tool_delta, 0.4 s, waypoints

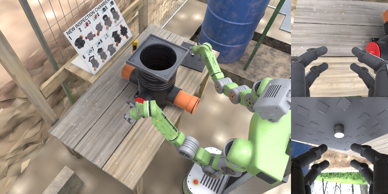R 407 1387 1393, -13 71 69, -98 0 -17, 43, tips 18 -30 146, 18 29 146, -18 30 146, -18 -30 146. L -84 1163 660, -43 82 37, 56 -8 82, 45, tips 19 30 147, 18 -31 146, -18 -31 147, -18 31 147. Base. Camera 1474, 0 83 55, 100 0 0

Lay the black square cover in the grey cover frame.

R524500538500500500501t500500500i500501500m500500500r500500500 L500500500500500500501t500499500i500500501m500500500r500500500 B500500500
